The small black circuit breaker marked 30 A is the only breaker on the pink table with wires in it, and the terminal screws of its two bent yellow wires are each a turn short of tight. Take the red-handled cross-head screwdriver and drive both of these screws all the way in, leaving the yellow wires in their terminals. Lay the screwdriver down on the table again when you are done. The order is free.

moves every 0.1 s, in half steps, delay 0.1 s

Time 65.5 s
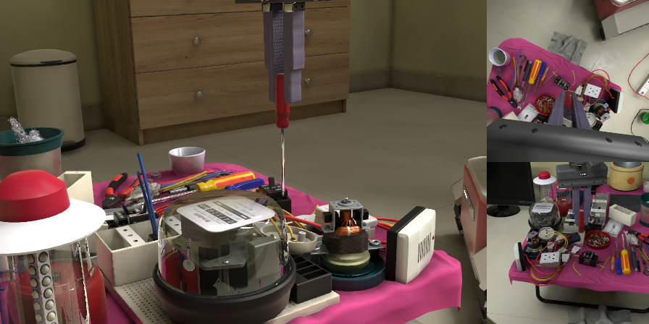C516 R511535447500600500569500427016

hold
R500496500500500500500
R500498500
R503506501
R506514501
R503512501
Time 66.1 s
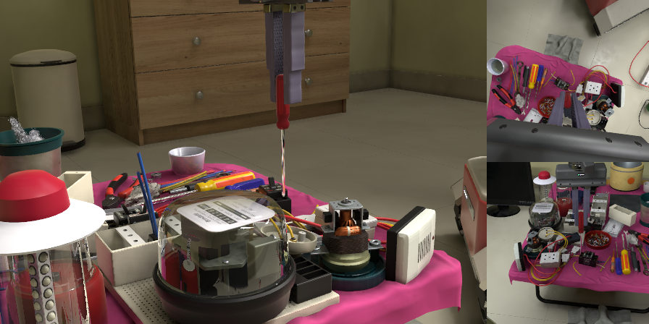C516 R511535447500600500564500423016

hold
hold
R503504501
hold
R501504502500498500500
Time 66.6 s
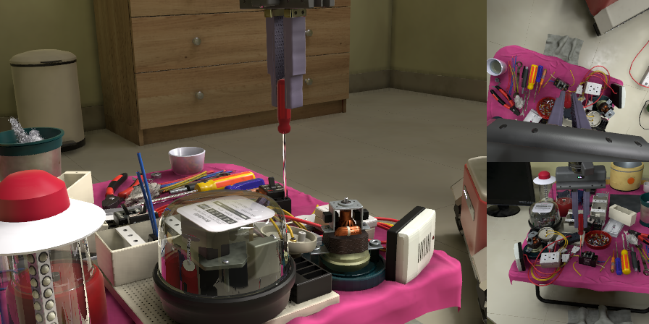C516 R511536447500600500564500423016

R498504501500468500500
R498506504500430500500
R497506502500406500500
R495506503500400500500
R495506503498398501500
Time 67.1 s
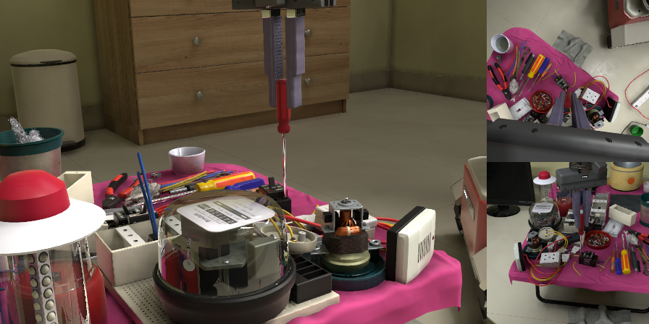C516 R511536447500600500589500455016

R496506501498398501500
R496506501498398501500
R496506498500398500500
R496506498498400501500
R497506495498400501500
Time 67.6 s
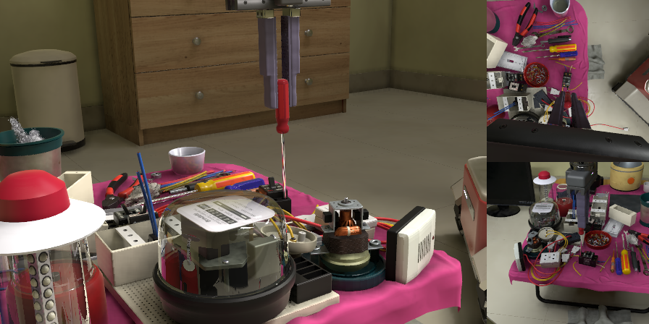C516 R509536447500600500591500542016

R497506495498398501500
R498506494498398501500
R500506493498398501500
R502506492498398501500
R503506493498398501500
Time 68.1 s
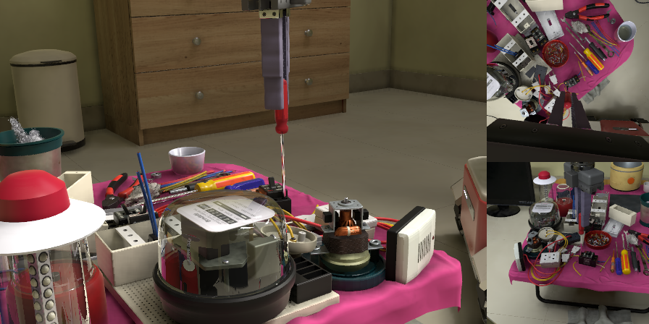C516 R508536446500600500525500597016

R504506492497398499500
R505506494497398499500
R507506493500398500500
R508506494497398499500
R509506496499398498500
